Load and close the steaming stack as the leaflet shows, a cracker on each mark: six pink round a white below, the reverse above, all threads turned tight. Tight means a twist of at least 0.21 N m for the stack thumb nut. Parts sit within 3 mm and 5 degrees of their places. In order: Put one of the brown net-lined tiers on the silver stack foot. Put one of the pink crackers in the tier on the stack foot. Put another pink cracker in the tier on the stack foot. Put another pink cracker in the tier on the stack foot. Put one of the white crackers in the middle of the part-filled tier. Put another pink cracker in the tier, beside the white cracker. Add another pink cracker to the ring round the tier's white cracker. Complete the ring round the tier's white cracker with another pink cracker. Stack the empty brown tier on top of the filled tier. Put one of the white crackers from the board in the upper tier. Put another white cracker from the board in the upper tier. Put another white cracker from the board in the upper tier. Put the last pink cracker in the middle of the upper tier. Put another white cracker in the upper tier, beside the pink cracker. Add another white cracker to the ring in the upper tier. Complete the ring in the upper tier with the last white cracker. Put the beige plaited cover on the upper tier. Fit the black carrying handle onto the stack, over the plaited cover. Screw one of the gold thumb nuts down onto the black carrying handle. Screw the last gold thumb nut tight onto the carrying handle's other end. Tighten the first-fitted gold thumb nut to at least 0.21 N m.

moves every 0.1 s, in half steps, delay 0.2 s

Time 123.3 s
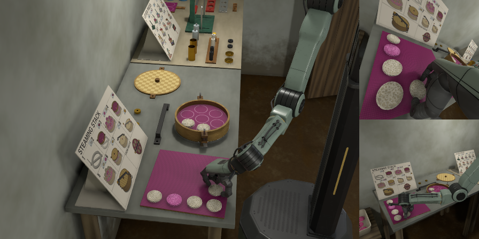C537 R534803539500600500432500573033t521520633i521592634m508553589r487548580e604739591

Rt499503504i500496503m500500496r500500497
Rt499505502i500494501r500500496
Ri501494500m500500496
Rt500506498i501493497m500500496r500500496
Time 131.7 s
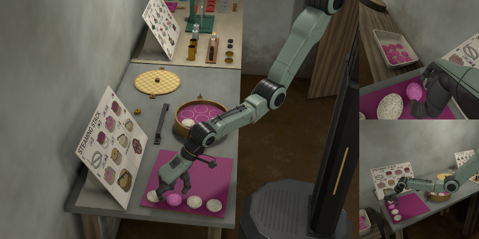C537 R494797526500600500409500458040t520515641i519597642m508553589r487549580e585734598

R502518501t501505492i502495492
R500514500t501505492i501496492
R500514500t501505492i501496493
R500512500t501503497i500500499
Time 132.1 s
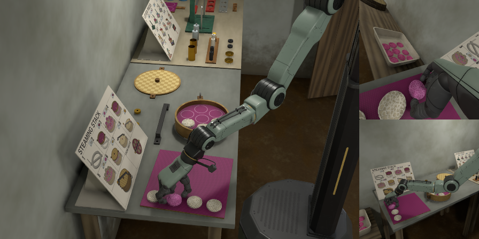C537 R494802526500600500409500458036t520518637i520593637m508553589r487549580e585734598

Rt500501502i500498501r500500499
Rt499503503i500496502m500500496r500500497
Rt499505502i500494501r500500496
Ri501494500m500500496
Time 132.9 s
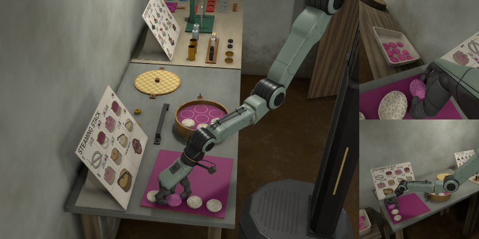C537 R494803526500600500409500458031t521522633i521590633m508553583r487549575e585733597

R505450517500496500500
R510444542500492500500m500500497r500501497
R515450564500490500500m500501497r500501497
R519454578500488500500
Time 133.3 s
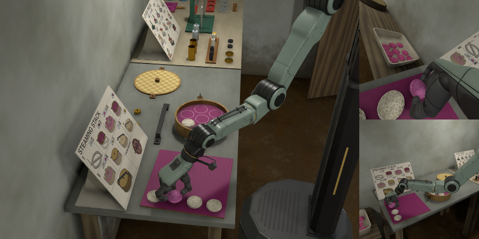C537 R495798528500600500410500457031t521521632i521590633m508553579r487550571e586735600

R522454590500486500500
R524458597501484498500r500501498
R526462598501484498500
R524466600501484498500
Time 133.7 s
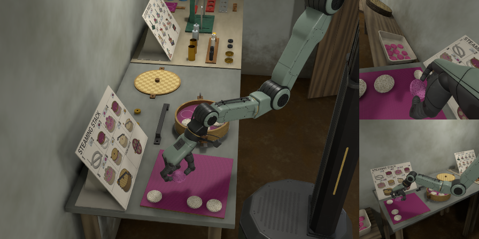C537 R499787544499600499414499449032t521522632i522590633m508554576r487550569e594743611

R525470603503482497500
R525476603503482497500
R526482604501484498500
R526488607501484498500
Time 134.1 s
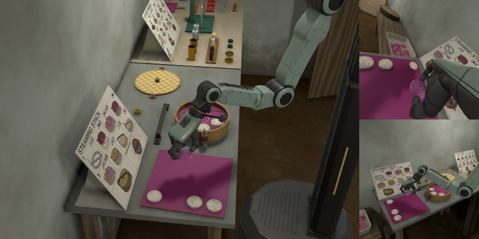C537 R504780566499600500421499439032t521522632i522590633m508554576r487551567e601748623

R526492607500482497500
R526498607503482497500
R525504606503482497500
R525512606501482498500
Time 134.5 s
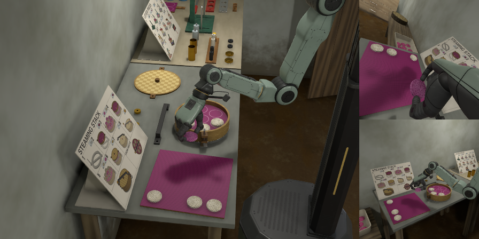C537 R510777589499600499429499429032t521522632i522590633m508554576r487551567e607751632

R525516606501484498500
R525522606501484498500
R526526604501484498500
R525530603503484497500
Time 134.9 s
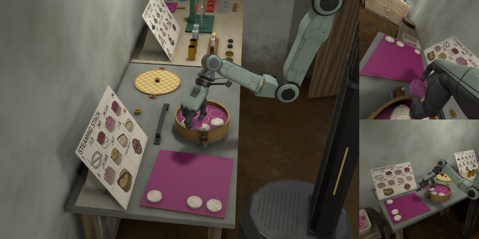C537 R517779615499600499440499420032t521522632i522590633m508554576r487551567e612752639

R524534597503484497500
R518536576501488498500
R512534549501492498500
R505522525
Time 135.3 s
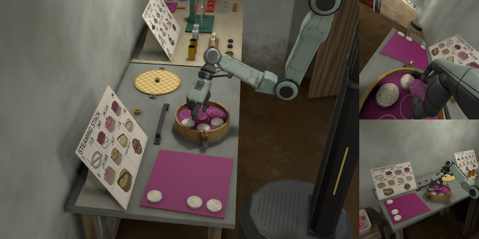C537 R523786636500600499450499413032t521521632i522590633m508554576r487551567e613752643

R501508508503498500500
hold
hold
R500510500t502506500
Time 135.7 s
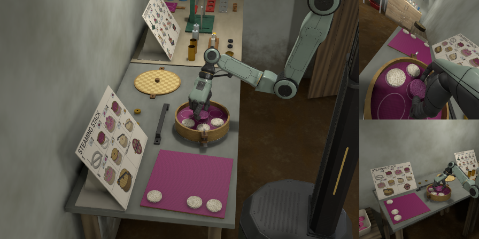C537 R524790640500600500453500412032t521522632i522590633m508554576r487551567e613752644

R500520500
R500522497
R498514499t500505499i500496499
Rt500502500i500499500
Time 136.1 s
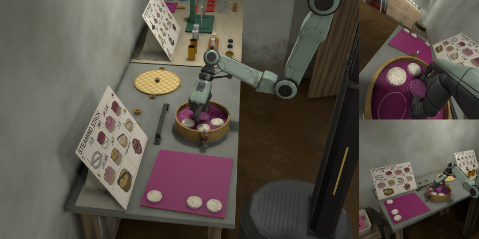C537 R524793640500600500453500412032t522521633i522590633m508554576r487551567e614753644

R500498500t499500500i500500501
R500494500t499499502i500500502
R500492500t498499502i500500502
Rt498499504i500501503
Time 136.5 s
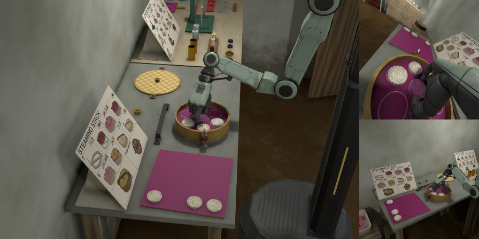C537 R523794640500600500453500412033t522521633i521592634m508554576r487551567e614753644

Rt499498503i499502503
Rt500498502m500499505r500498505
Rt499499501m500499507r500498506
R501496498t499498502i500501502m500499506r500498506
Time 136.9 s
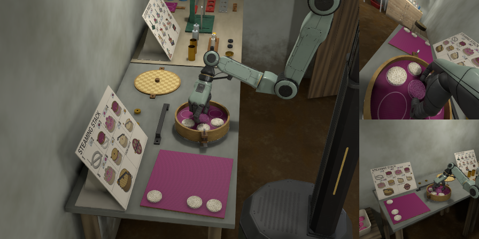C537 R523793640500600500453500412036t520519637i521594638m508554576r487551567e613753644

R501476496t499496504i499503504
R499454486500502500500t500497503m500500502r500500502
R495448455500508500500m500500504r500500504
R492454421500512500500m500500505r500500504
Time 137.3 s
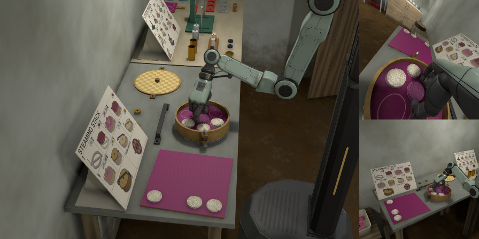C537 R523789639500600500452500412040t519516640i520596641m508552583r487549574e613753644

R492462403500514500500m500500504r500500504
R493466398498516499500
R493472398497516500500m500500501
R491478397499516502500m500500501
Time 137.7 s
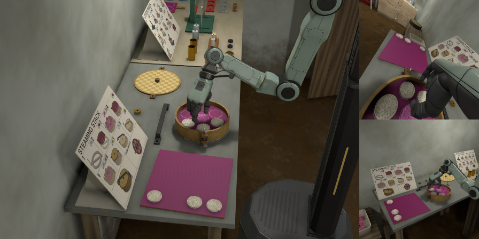C537 R522778619501600501443501418040t519515641i519597642m508552589r487549579e614753639

R491484394499518502500
R492490393497518500500
R492496393497516500500
R491500394499516502500
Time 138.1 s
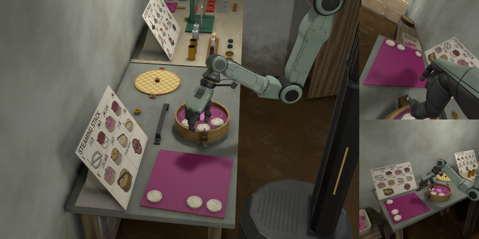C537 R519774596501600501433501426040t519515641i519597642m508552589r487549579e613753634

R491506394499516502500
R491512394499516502500
R491518394499516502500
R491522394499516502500
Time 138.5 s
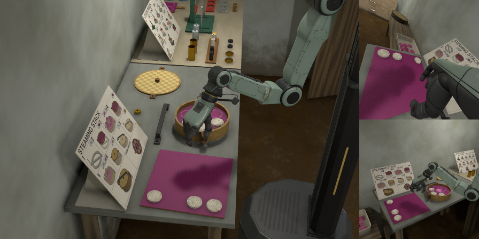C537 R518775576501600501425501434040t519515641i519597642m508552589r487549579e610752629

R491528397499516502500
R490532399499516502500
R491538400497516503500
R490542402497516503500
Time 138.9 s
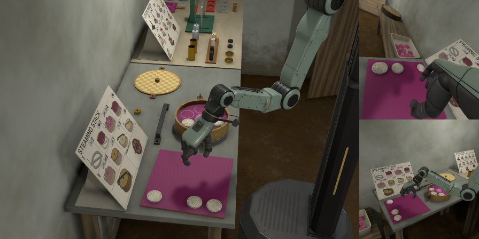C537 R516780553501600501417501444040t519515641i519597642m508552589r487549579e606749620

R492546406499516502500
R492546411499514502500
R495542434499510502500
R496534461499506502500
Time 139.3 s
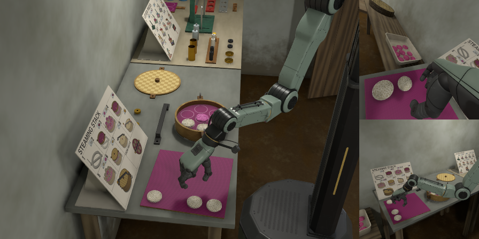C537 R514789531501600501411501454040t519515641i519597642m508552589r487549579e601745609

R497520485
hold
hold
R500502500
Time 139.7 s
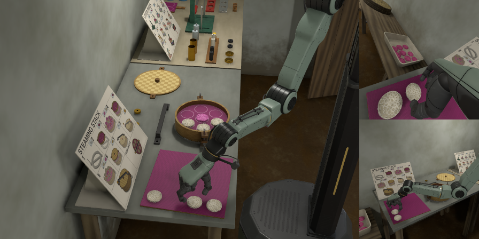C537 R513795523500600500409500458040t519515641i519597642m508552589r487549579e598742602

hold
R500502500
R499512502
R499524502
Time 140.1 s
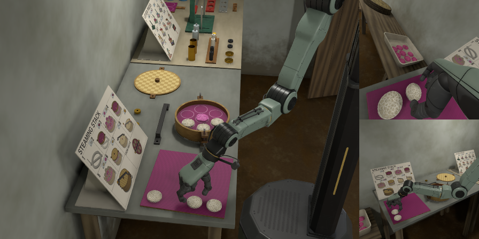C537 R513796523500600500409500458040t519515641i519597642m508552589r487549579e598742602

R500528500
R500524500t501502497i501498497
R500520500t502505492i502495492
R500514500t502505492i502496492
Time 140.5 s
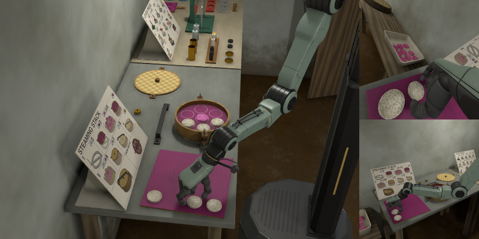C537 R513801523500600500409500458039t519516641i520596641m508552589r487549579e598742602

R500514500t502504492i502496492
R500512500t501503496i500498498
Rt500501502i500498501
Rt499503503i500496502m500500497r500500497
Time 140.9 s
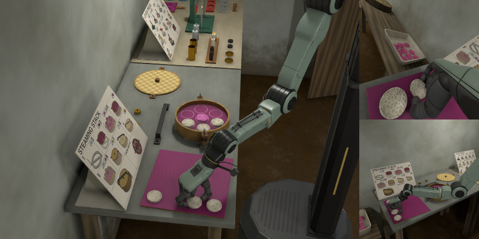C537 R513804523500600500409500458032t521521631i522592632m508552589r487549579e598742602

Rt499505503i500494501m500500496
Rt499505501r500500496
R500510503t500506498i501493497m500500496r500500497
Rt500506498m500500496r500500497
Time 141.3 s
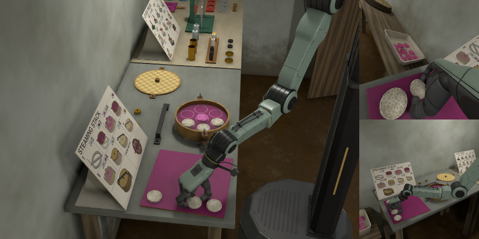C537 R513803523500600500409500458031t521522634i521591634m508552586r487549576e598742602

R499506504m500500496r500500497
R500488513m500500496r500501497
R498468524500498500500
R497454552500492500500m500500496r500501497
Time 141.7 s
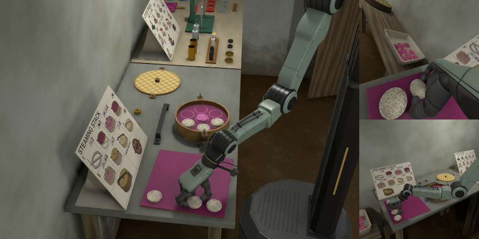C537 R513803524500600500409500458031t521521633i521590633m508553581r487549572e598742603

R496452577500488500500
R498454591500486500500i501495499m500501497r500501497
R495456594500486500500
R494460596501486498500
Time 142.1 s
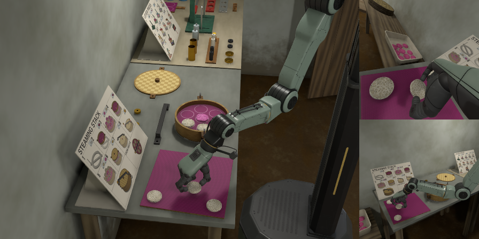C537 R512792539499600500413499451031t521521633i521590633m508553577r487551569e602747612

R494464596501486498500
R494466599501486498500
R495470601501486498500
R495474601501486498500
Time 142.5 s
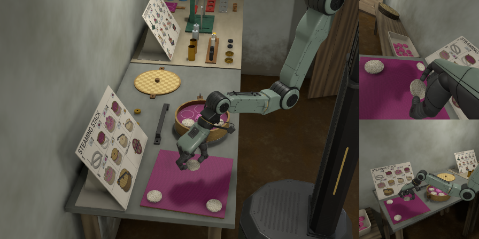C537 R511784560499600500419499442032t521521633i522590633m508554576r487551567e606750622

R493478600501484498500
R493484603501484498500
R492488605501486498500
R493492603501486498500
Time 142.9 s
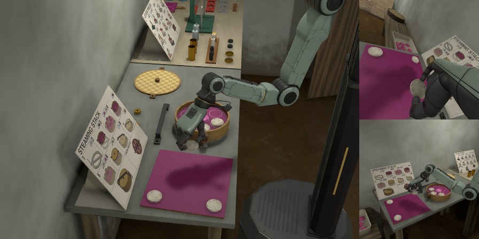C537 R510780579499600499425499434032t521521633i522590633m508554576r487551567e607751628

R495496604501484498500
R494500606501484498500
R492504605501484498500
R493510603501486498500
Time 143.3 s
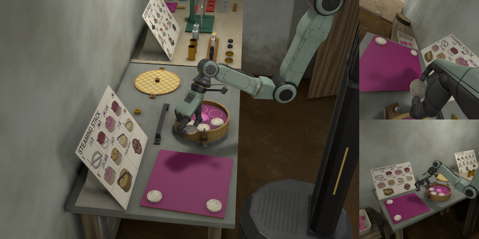C537 R509778605500600499434499425032t521521633i522590633m508554576r487551567e606751636

R493514603503486500500
R495520601503486500500
R495522601501486498500
R494524599501486498500
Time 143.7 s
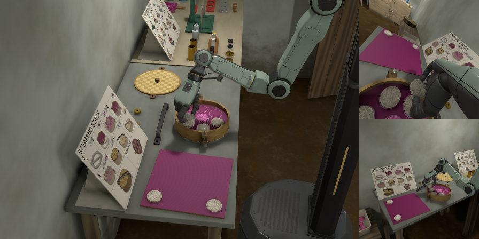C537 R508781628499600500443499418032t521521633i522590633m508554576r487551567e602750643

R495528591501486498500
R497530567501490498500
R498528540503494500500
R499516517
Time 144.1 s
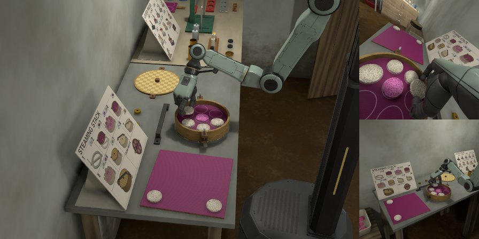C537 R507788647500600499452499412032t521521633i522590633m508554576r487551567e597747650

hold
R500500500
hold
R500502500
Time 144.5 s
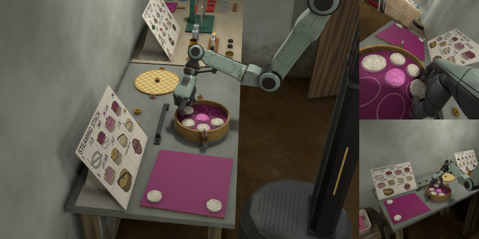C537 R507790649500600500453500412032t521521633i522590633m508554576r487551567e597747650

R501510498
R501520498
R500520500
R500514500t501505499i500496499r500501500
Rt500502500i500499500r500501500
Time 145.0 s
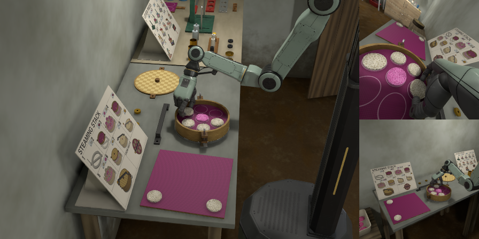C537 R507792649500600500453500412032t521521633i522590633m508554576r487551567e597747650

Rt500500501i500500501r500499500
R500494500t499499502i500500502r500499500
R500490500t498499503i500500503
Rt498499503i500501503
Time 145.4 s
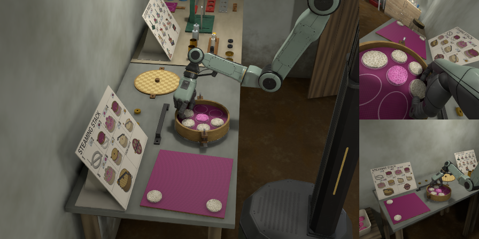C537 R507794649500600500453500412033t521520633i521592634m508554576r487551568e597747650

Rt499498503i499502503
Rt501498502i499502502m500499506r500499505
Rm500498509r500497507
R501496498t499499502i499502502m500499508r500498507
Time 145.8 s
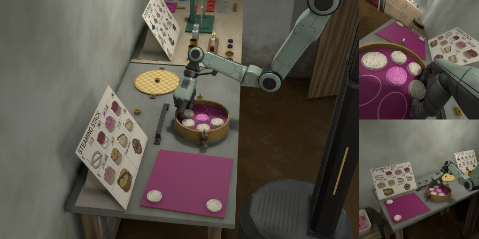C537 R507793649500600500453500412036t519518637i521593638m508553576r487551568e597747650

R501476496500502500500t499497504i499503505m500500505r500499505
R504454485500506500500t500498503i500502504m500501503r500500504
R510450454500518500500t501498502i500501502m500500503r500500503
R516456420498532499500m500500503r500500502
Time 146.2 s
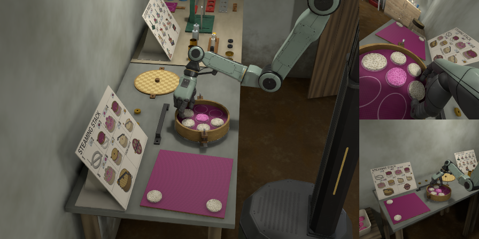C537 R507789648500600501451500413039t519516641i519597642m508552586r487548576e598748649

R518464401498540499500r500500502
R519468397499542502500
R518474399499542502500
R520478400499540502500
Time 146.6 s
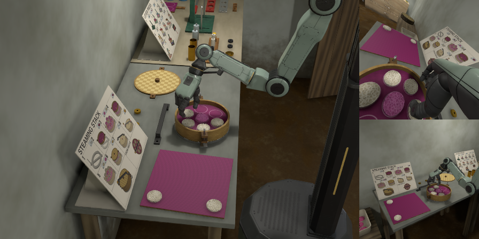C537 R511780631501600500431501427041t520515642i520597643m508552589r487548579e609752641

R520484400500540500500
R518488401500540500500
R518492401499538502500m500500501
R519494404497538500500
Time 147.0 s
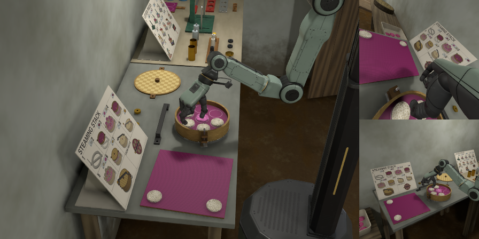C537 R514775611500600501414501449041t520515642i520597643m508552589r487548580e616753636

R519500407497538500500
R516502407499536502500
R516506405500538500500
R518510399498540499500
